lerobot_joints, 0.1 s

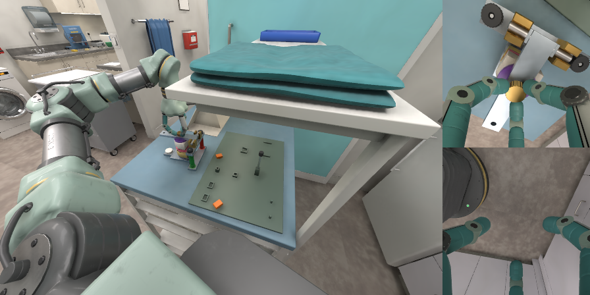R joints 84 103 -78 139 -122 115 -90, 233 -441 56, 0 0 -100, -3 -100 0, 70, tips 0 -43 147, 38 22 147, -37 21 147. L joints 118 75 -104 99 -125 126 -121, 416 473 139, 1 0 -100, -20 -98 0, 20, tips 0 18 145, 16 -8 146, -16 -9 145. Torso joints 308. Base. Head 34 40. Camera 93 47 483, 63 43 -64, 56 -83 0
{"right_j1.pos": 84.4, "right_j2.pos": 102.6, "right_j3.pos": -78.0, "right_j4.pos": 138.5, "right_j5.pos": -122.3, "right_j6.pos": 114.5, "right_j7.pos": -89.7, "right_grip.pos": 50, "right_thumb_x.pos": 0.0, "right_thumb_y.pos": -42.9, "right_thumb_z.pos": 146.6, "right_index_x.pos": 37.8, "right_index_y.pos": 22.1, "right_index_z.pos": 146.9, "right_middle_x.pos": -37.3, "right_middle_y.pos": 21.5, "right_middle_z.pos": 146.7, "left_j1.pos": 117.9, "left_j2.pos": 74.6, "left_j3.pos": -103.9, "left_j4.pos": 99.5, "left_j5.pos": -125.4, "left_j6.pos": 126.3, "left_j7.pos": -121.4, "left_grip.pos": 14, "left_thumb_x.pos": 0.0, "left_thumb_y.pos": 17.7, "left_thumb_z.pos": 145.4, "left_index_x.pos": 16.2, "left_index_y.pos": -8.4, "left_index_z.pos": 145.6, "left_middle_x.pos": -16.1, "left_middle_y.pos": -9.0, "left_middle_z.pos": 145.1, "t1.pos": 308.5, "forward.pos": 0.0, "left.pos": 0.0, "turn_left.pos": 0.0, "pan.pos": 34.3, "tilt.pos": 40.1}

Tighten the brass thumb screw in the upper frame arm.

{"right_j1.pos": 84.4, "right_j2.pos": 102.5, "right_j3.pos": -78.0, "right_j4.pos": 138.5, "right_j5.pos": -122.3, "right_j6.pos": 114.6, "right_j7.pos": -89.7, "right_grip.pos": 50, "right_thumb_x.pos": 0.0, "right_thumb_y.pos": -43.0, "right_thumb_z.pos": 146.6, "right_index_x.pos": 37.3, "right_index_y.pos": 21.8, "right_index_z.pos": 146.3, "right_middle_x.pos": -37.3, "right_middle_y.pos": 21.6, "right_middle_z.pos": 146.8, "left_j1.pos": 119.8, "left_j2.pos": 74.3, "left_j3.pos": -107.0, "left_j4.pos": 99.7, "left_j5.pos": -124.3, "left_j6.pos": 124.8, "left_j7.pos": -149.4, "left_grip.pos": 4, "left_thumb_x.pos": 0.0, "left_thumb_y.pos": 10.2, "left_thumb_z.pos": 142.1, "left_index_x.pos": 5.6, "left_index_y.pos": -0.6, "left_index_z.pos": 140.1, "left_middle_x.pos": -4.8, "left_middle_y.pos": -5.1, "left_middle_z.pos": 140.2, "t1.pos": 308.4, "forward.pos": 0.0, "left.pos": 0.0, "turn_left.pos": 0.0, "pan.pos": 34.3, "tilt.pos": 40.1}
